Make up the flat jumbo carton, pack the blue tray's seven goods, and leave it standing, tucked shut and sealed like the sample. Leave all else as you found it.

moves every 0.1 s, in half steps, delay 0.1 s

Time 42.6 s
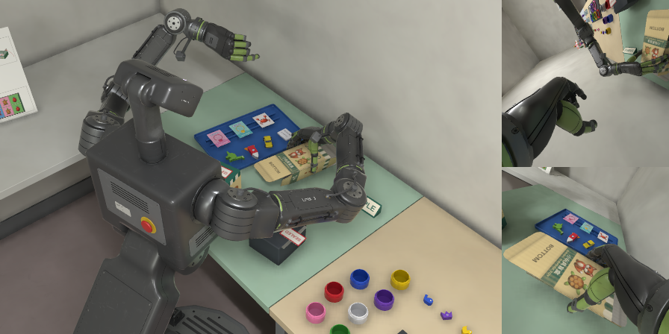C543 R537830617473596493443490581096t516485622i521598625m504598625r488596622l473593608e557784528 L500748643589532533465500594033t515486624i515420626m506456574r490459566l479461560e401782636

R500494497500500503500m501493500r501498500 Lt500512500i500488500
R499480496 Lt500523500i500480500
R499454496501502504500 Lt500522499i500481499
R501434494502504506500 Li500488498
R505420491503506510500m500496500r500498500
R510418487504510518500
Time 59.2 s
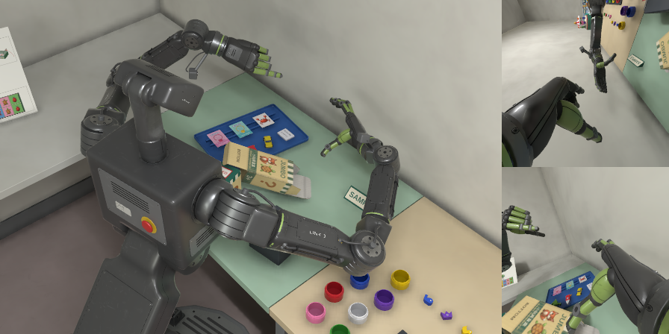C543 R551786601417540539522460589096t515464606i521630607m504631609r487631605l469625584e564789490 L510751627573555541444514581067t515510624i515401626m506457575r490460566l479461560e406771638

R436512490483496478500 L455468543525522483500
R426514487480494475500 L457470542525522483500
R423518487477494475500 L460472537523520484500
R426528487477494475500 L470478529518514488500
R430538489480494475500 L481486518512510493500
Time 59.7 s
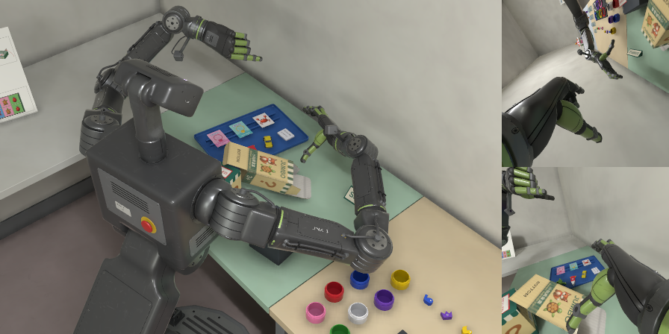C543 R534791598426562526510473596096t515464606i521630607m504631609r487631605l469625583e566781487 L499743638587535534463502593067t515510624i515401626m506457575r490460566l479461560e397774638

R434546488481494476500e507478515 L491492507
R441548490484494480500e506482518 L497496500502502499500
R455538492488496484500e504492518 L499498498
R469524494491498489500
R485510497
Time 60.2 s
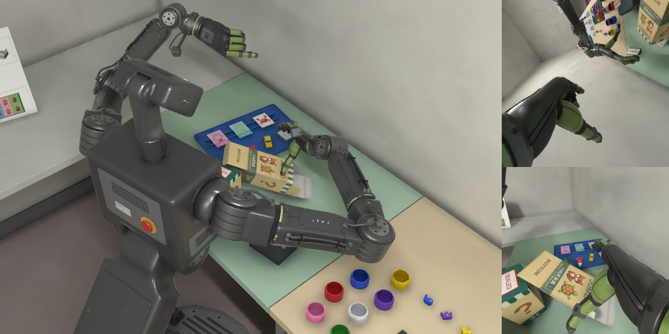C543 R520803595438577513502485599096t515464606i521630607m504631609r487631605l469625583e568776490 L497742640589531532466499594067t515510624i515401626m506457575r490460566l479461560e396775637

hold
hold
R500498497
hold
hold
L500498497
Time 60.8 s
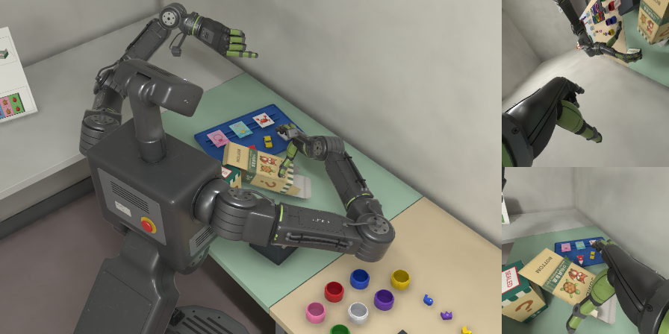C543 R519804595439579511502487599096t515464606i521630607m504631609r487631605l469625583e568776491 L497741640589531532466499594067t515510624i515401626m506457575r490460566l479461560e396775637

R500498497
L500498497
hold
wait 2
R486522498500500503500t500508507i500487510m500487510r500487510l503491510
R476548499501502504500t500512510
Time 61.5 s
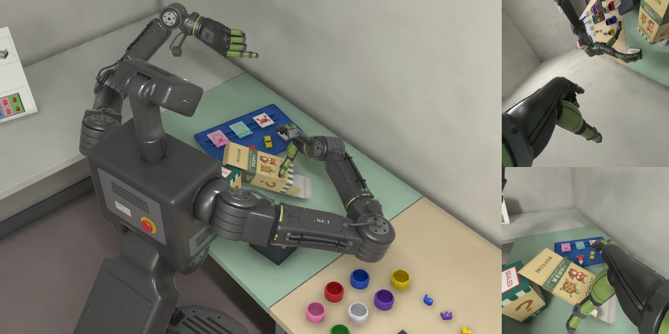C543 R519804594439579511502487599096t515464606i521630607m504631609r487631605l469625583e568776491 L498741639589531532466499594067t515510624i515401626m506457575r490460566l479461560e397775637

R470558498502504506500t500511509i500487510m500487510r500486510l502492509
R473554498503504508500t500508506i500488508m500487508r500487508l500490508
R479542499t500505503i500488507m500487507r500488507l500489509
R484528500t500504502i500487506m500487504r500488505l500489508
R490514500t500504502i500487504m500488502r500488502l500488507
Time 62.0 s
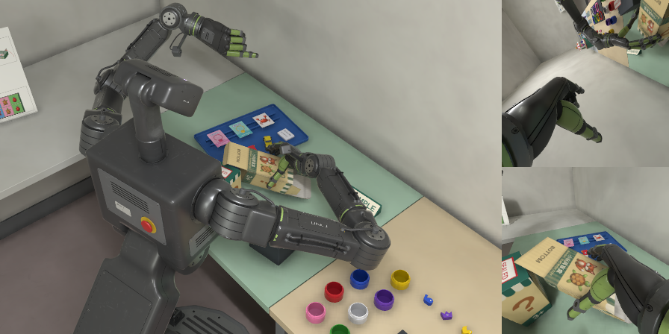C543 R512818594436575514504486599096t515478618i521610622m504610624r487610620l472608600e566783491 L498741639589531532466499594067t515510624i515401626m506457575r490460566l479461560e397775637

R494506499t500506503i500490501m500489500r500487500
Rt500502501i500505498m500487500r500489500l500491504
Rt500500499i500499500m500501500r500496500l500497501
Rt499507502i500496501m500500501r500499500l500501499
Rt498514504i500490502r500499500l500501500
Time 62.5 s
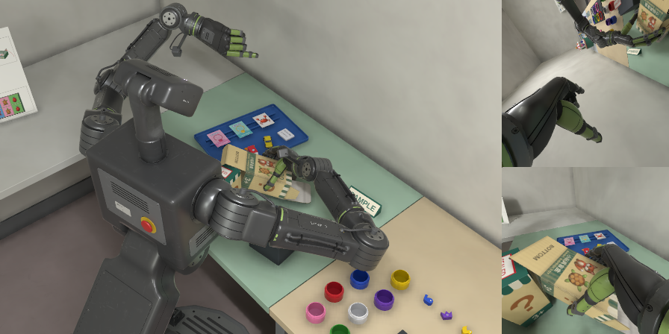C543 R511820594436575514504486599096t516481619i521604624m504597625r487595622l472595607e565784491 L498741639589531532466499594067t515510624i515401626m506457575r490460566l479461560e397775637

Rt499516505i500492502m500497500r500498500l500499501
Rt500512503i500491502m500496500r501496501l500499501
Rt500509502i499489502m500495500l501499500
Rt498508502
Rr500496500l501498501
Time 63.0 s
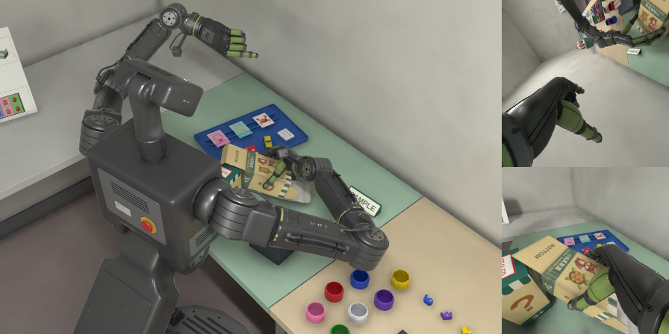C543 R511820594436576514504486599096t518489622i521602625m504599626r487597622l472598606e565784491 L498742639589531532466499594067t515510624i515401626m506457575r490460566l479461560e397775637

Rt495507501r500497500l500497501
hold
Ri500487503r501496500l500499500
Rt495507501l499507496
hold
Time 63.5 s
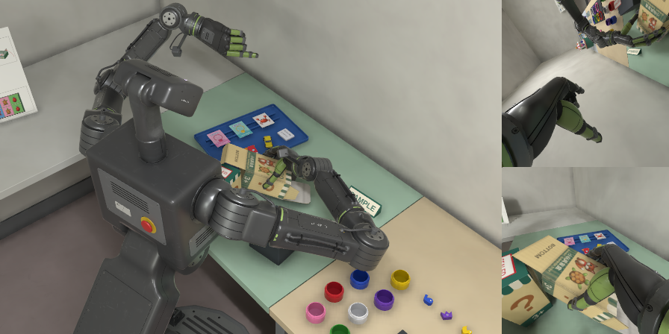C543 R511820594436576514504486599096t517489623i520602624m504599626r487597622l472597606e565784491 L497742639589531532466499594067t515510624i515401626m506457575r490460566l479461560e397775637

hold
Rt497505501l500504498
hold
R502490499
R504480499t498505501i500486503l500498501
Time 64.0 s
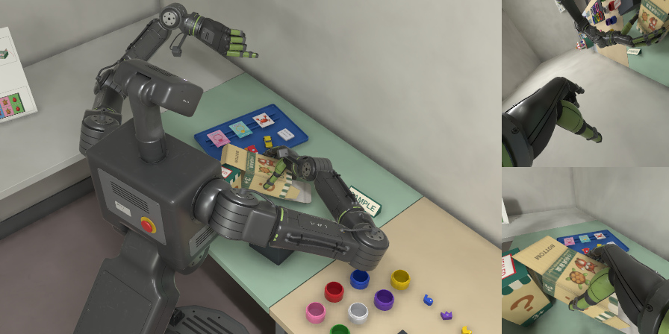C543 R511820594436575514505486599096t515488622i521603625m504600626r487598621l471607601e565784491 L498742639589531532466499594067t515510624i515401626m506457575r490460566l479461560e397775637

R507464499
R511452501
R515454506502494496500t500506501l500501499
R520464509504490489500e507480515
R526482517505484483500
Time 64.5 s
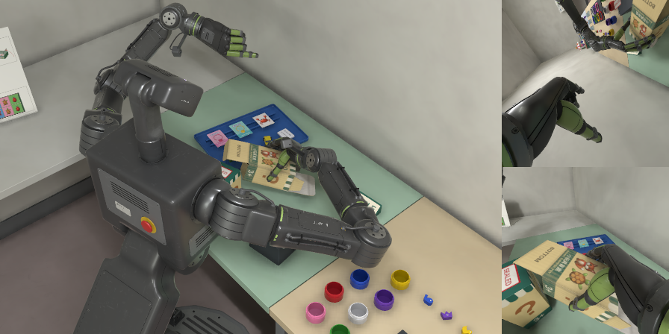C543 R514811595437576513503485599096t514488622i521603625m504600626r487598621l472605602e567781491 L497741639589531532466499594067t515510624i515401626m506457575r490460566l479461560e397775637

R532498521507478479500
R536514523509476475500
R540526525509476475500
R540538525509478475500
R537550521508480478500
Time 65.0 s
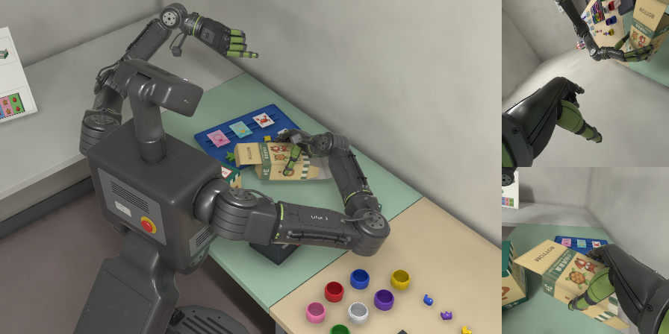C543 R523813601450586507481481596096t516489623i521603625m504600626r487598621l472606601e567780500 L498742640589531532466499594067t515510624i515401626m506457575r490460566l479461560e397775637

R527552515505486483500
R516550508503492490500
R507536502
R502524499
R499510498502500499500
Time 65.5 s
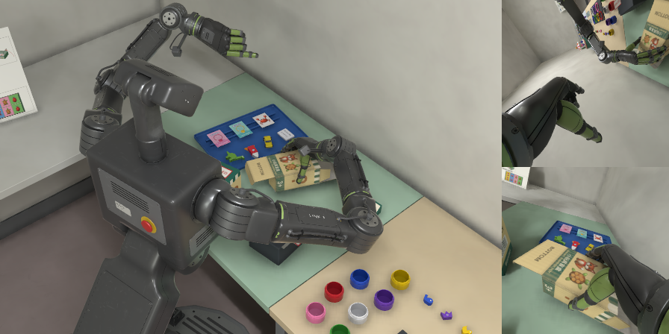C543 R530826605460591505467480592096t516489623i521603625m504600626r487598621l472606601e564786505 L498742640589531532466499594067t515510624i515401626m506457575r490460566l479461560e397775637

hold
hold
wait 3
R499500498
R499506498
R499508498
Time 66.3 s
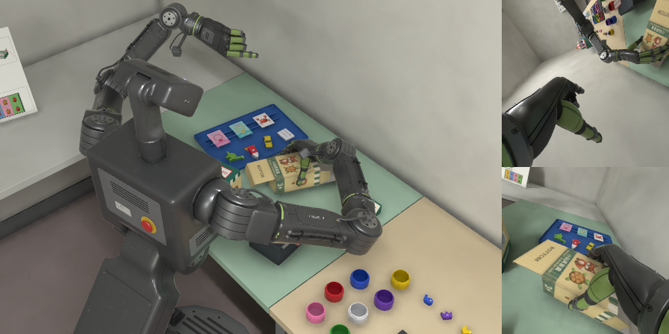C543 R530828605460592506467480592096t516489623i521603625m504600626r487598621l472606601e564786505 L497742640589531532466499594067t515510624i515401626m506457575r490460566l479461560e397775637

R500506500
R500504500
R499504498
R498504497
R499504498e501496502
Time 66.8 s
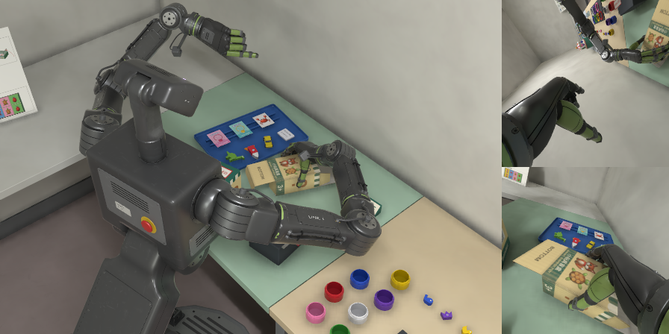C543 R530830605460592506467480592096t516489623i521603625m504600626r487598621l472606601e563788505 L497742640589531532466499594067t515510624i515401626m506457575r490460566l479461560e397775637

hold
R499498498
hold
hold
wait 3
R499498498499500498500t499503501i499493502m500497501r500497501e497506500
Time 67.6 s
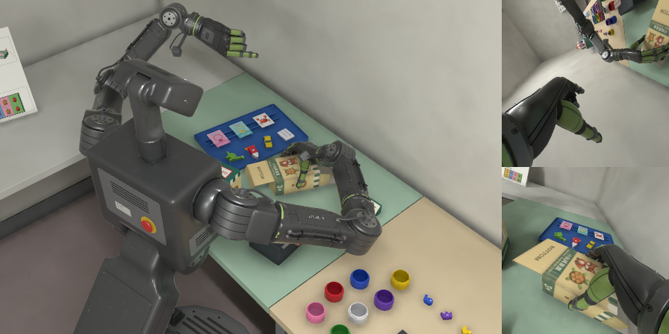C543 R530830605460591506467479592096t516489623i521603625m504600626r487598621l472606601e564787505 L498742639589531532466499594067t515510624i515401626m506457575r490460566l479461560e397775637

R499498496498500497500t499500500i500499500m500499500r501500500
R498502494495502491500t500498500i500502500m500502500r500502500l500502499
R498504494493502485500t500497500i500503499m500504500r500504500l500505497
R498504494490502485500t500493497i500508496m500510497r500510498l500509493
R498502494492502486500t500493495i500510494m500514494r500513496l500508494
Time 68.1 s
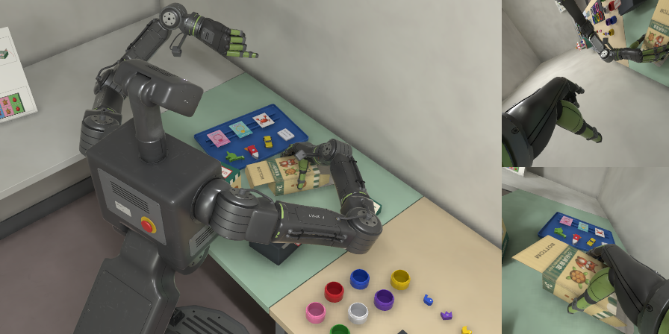C543 R530831604467594503467485593096t515483621i522608623m504604626r488602621l472610599e564786505 L497741639589531532466499594067t515510624i515401626m506457575r490460566l479461560e397775637

R498500497i499508494m500509496r500511496l500504497
Rt500500499i500503498m500503499r500506498l500498502
Rt500503501i500498502r500501500l500495504
Rt501503501i500496503
R499498498t500503502i500495503m500494503r500496503l500496503
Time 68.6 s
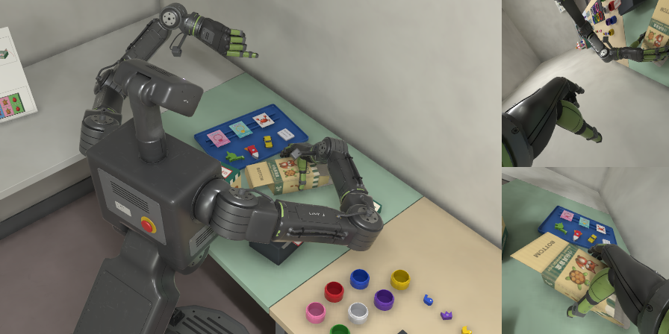C543 R530831603472596501467490594096t516480619i521615619m504614622r488614618l472612597e564784506 L497742640589531532466499594067t515510624i515401626m506457575r490460566l479461560e397775637

R499502498t499510505i500486506m500487504r500488504l500490507
R499506498t499512505i500487505m500487503r500488503
Rt500512504i500488503m500488501r500489501l501489506
Rt500506502i500499500m500499500r500498500l501500500
Rt499511503i500499500m500499500r500499500l500499500
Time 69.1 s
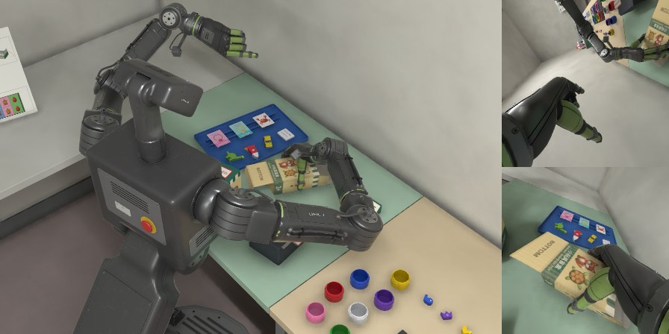C543 R530832604472596501467489594096t516483621i521604624m504603625r488601621l472601604e564784506 L497741639589531532466499594067t515510624i515401626m506457575r490460566l479461560e397775637

Rt498518505i499497502m500498501l499501500
Rt498517504i499493502m500495501r500497501l499503498
Ri499490503m500494501r500496501l499504497
Rt499513503r500495501l500502499
Rm500493501l500502499
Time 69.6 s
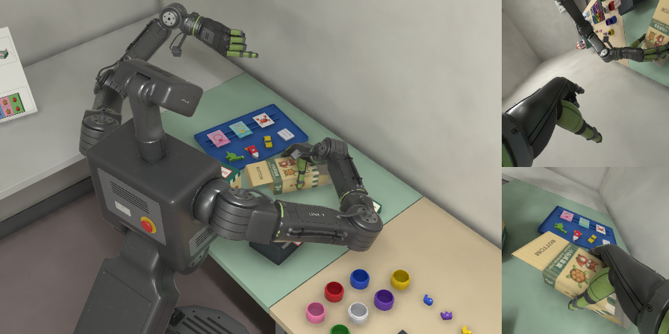C543 R530832604472596501467489594096t515489623i521608623m504605625r487603621l471605601e564784506 L497742640589531532466499594067t515510624i515401626m506457575r490460566l479461560e397775637

Rt499511503i500490503
Rr501495501l501498501
hold
hold
R502492496i500491503m500495501r500496501l499499501 Lt500494501i500501500
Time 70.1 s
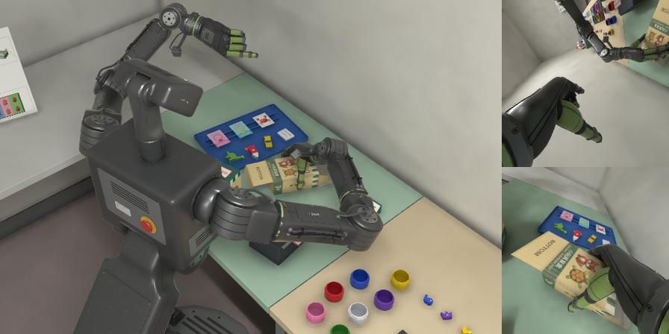C543 R530832604472596501467489594096t515486622i521607623m504604625r488602621l473604602e564784506 L497742640589531532466499594067t515510624i515401626m506457575r490460566l479461560e397775637

R505478496498502501500 Lt500486501i500509500
R507454499500502503500
R509436498502502506500 L499498496t500490500
R515420496504504512500 L501498492497498502500t500497500i500506499
R521410494506508518500e510474484 L504500486492496503500t500495500i500503500m500500499l500500499
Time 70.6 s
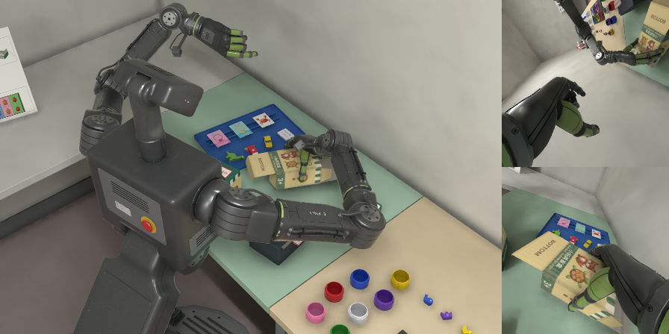C543 R532821604468595502469487594096t515487623i521608623m504602626r488600622l472604602e565782505 L498742639589532532466500594047t515495625i515410626m506457575r490460566l479461560e397775637

R525402493511510527500e509480475 L508500481491492505500t500497500i500502500l501500500
R528398490513512533500e506486472 L511502476489490506500i500501500
R531404488513514536500 L513502472486488508500t500499500i500503500
R531416488513514538500 L517502466480486511500t501489499i501512499m500500498r500500498l500499498
R533440490514514540500t498513503i500489503m501498500r500499500l500500499 L519502457476482514500t500499500i500502500m500500501r499500500l499500500
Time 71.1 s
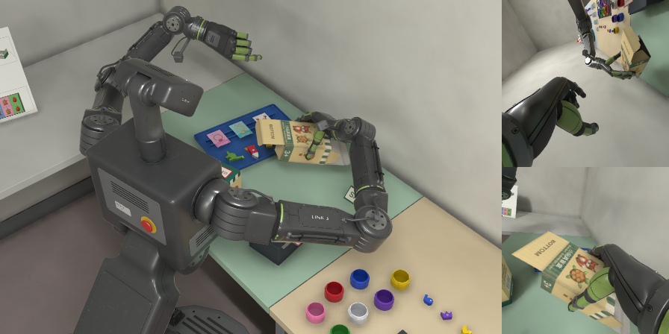C543 R538797603447584515483473595096t515487623i521608623m504602626r488600622l472604602e568777498 L500743635585539536459506591042t515492625i515415626m506457574r490460566l479461559e398773638

R532464492514514537500 L520502448471478518500t501488499i501510499m500500499r500500498l500500499
R535482493514514537500l500502499 L522500441466476519500t499505500i499494500m500500501r500500501l500500501
R532492492514514537500 L524500437464474519500m500500501
R532498492513514536500t501511503m500498500l500502499 L524502437463472521500
R528496493513512533500t502511503l500499501 L526504436462472523500t500503500i500497500
